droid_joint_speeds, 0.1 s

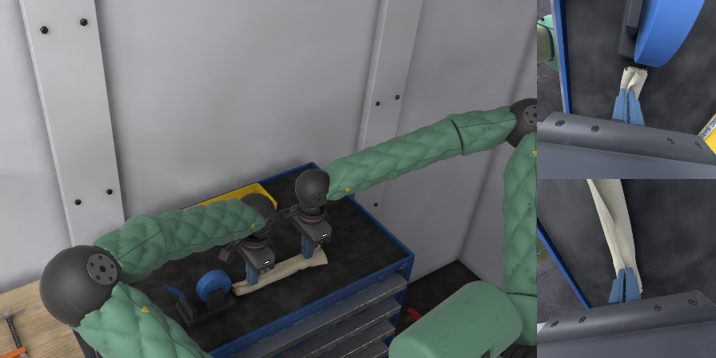R joints 135 34 -122 121 -60 71 161, 609 -82 42, 0 -1 -100, 100 0 0, 2. L joints 141 31 -128 122 -55 65 158, 599 81 42, 0 1 -100, 100 0 0, 2. Torso joints 497. Base. Camera -259 606 1148, 66 -42 -62, -51 -86 4

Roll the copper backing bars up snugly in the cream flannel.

[-0.01, 0.00, 0.00, 0.00, 0.00, 0.00, 0.00, 0.98, 0.01, 0.00, -0.01, 0.02, -0.04, -0.04, 0.02, 1.00, 0.000, 0.000, 0.000, 0.00]
